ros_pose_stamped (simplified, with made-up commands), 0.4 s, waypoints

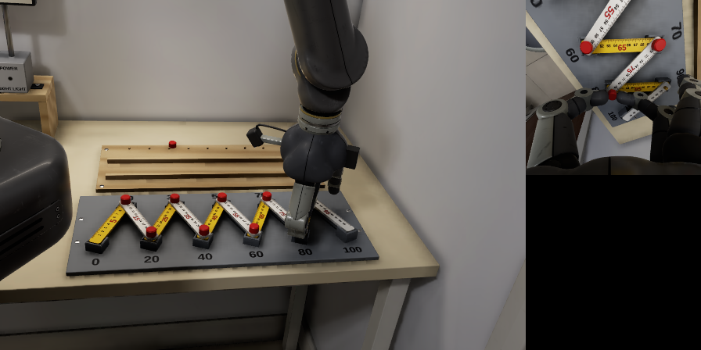R 526 -190 35, 5 1 -100, 98 18 6, 12, tips 0 -20 158, 30 111 168, 0 15 160, -30 111 167. Camera -144 -406 520, 79 35 -50, 45 -89 10
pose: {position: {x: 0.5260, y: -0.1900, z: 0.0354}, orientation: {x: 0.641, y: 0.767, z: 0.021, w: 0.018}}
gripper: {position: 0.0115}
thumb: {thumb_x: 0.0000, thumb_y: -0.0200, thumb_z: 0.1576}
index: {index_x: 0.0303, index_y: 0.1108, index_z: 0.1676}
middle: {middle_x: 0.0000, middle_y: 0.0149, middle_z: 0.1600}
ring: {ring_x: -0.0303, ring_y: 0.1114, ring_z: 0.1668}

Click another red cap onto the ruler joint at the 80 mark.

pose: {position: {x: 0.5255, y: -0.1910, z: 0.0333}, orientation: {x: 0.641, y: 0.767, z: 0.021, w: 0.018}}
gripper: {position: 0.0000}
thumb: {thumb_x: 0.0000, thumb_y: -0.0170, thumb_z: 0.1566}
index: {index_x: 0.0303, index_y: 0.1105, index_z: 0.1678}
middle: {middle_x: 0.0000, middle_y: 0.0109, middle_z: 0.1590}
ring: {ring_x: -0.0303, ring_y: 0.1117, ring_z: 0.1666}
